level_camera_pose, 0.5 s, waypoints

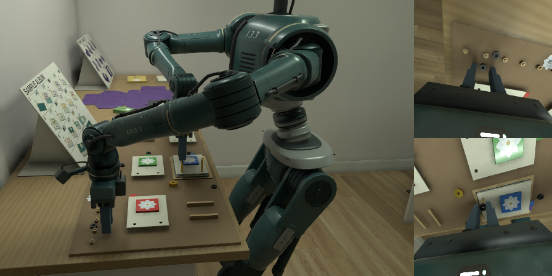R -58 448 1017, -1 100 -1, -14 1 99, 15. L -210 496 728, -1 100 0, -15 0 99, 28. Base. Camera 527, 1 36 93, 100 -3 0
R485612504499600499486501599015 L448624432499600500485500599028 B500500500

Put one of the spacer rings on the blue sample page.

R485614504499600500486500599012 L448624432500600500485500599028
